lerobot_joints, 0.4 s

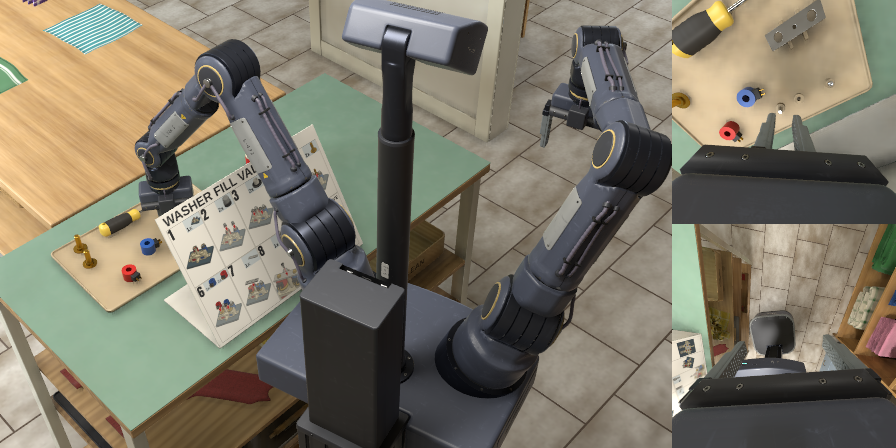R joints -14 14 11 86 -21 90 27, 418 -152 364, 0 0 -100, 0 -100 0, 110. L joints 67 18 -22 103 9 41 -53, 94 607 84, 0 0 -100, 64 -76 0, 24. Torso joints 585. Base. Camera -909 -441 1383, 62 39 -68, 51 -86 -2
{"right_j1.pos": -14.2, "right_j2.pos": 14.0, "right_j3.pos": 11.1, "right_j4.pos": 85.7, "right_j5.pos": -20.7, "right_j6.pos": 89.5, "right_j7.pos": 27.0, "right_grip.pos": 100, "left_j1.pos": 66.9, "left_j2.pos": 18.2, "left_j3.pos": -22.3, "left_j4.pos": 102.6, "left_j5.pos": 9.2, "left_j6.pos": 40.7, "left_j7.pos": -52.8, "left_grip.pos": 21, "t1.pos": 584.6, "forward.pos": 0.0, "left.pos": 0.0, "turn_left.pos": 0.0}

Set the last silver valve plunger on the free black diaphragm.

{"right_j1.pos": -14.2, "right_j2.pos": 14.0, "right_j3.pos": 11.1, "right_j4.pos": 85.8, "right_j5.pos": -20.7, "right_j6.pos": 89.5, "right_j7.pos": 27.0, "right_grip.pos": 100, "left_j1.pos": 69.0, "left_j2.pos": 20.1, "left_j3.pos": -21.9, "left_j4.pos": 102.9, "left_j5.pos": 11.2, "left_j6.pos": 38.6, "left_j7.pos": -54.7, "left_grip.pos": 21, "t1.pos": 584.6, "forward.pos": 0.0, "left.pos": 0.1, "turn_left.pos": 0.0}
